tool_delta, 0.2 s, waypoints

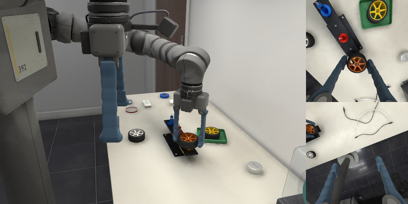R -67 192 393, 0 100 0, 2 0 -100, 124. L 115 415 675, 0 100 0, 90 0 -45, 67. Camera 491, 0 39 92, 100 0 0

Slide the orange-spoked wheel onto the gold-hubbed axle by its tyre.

R500500500 L500500500500500500513
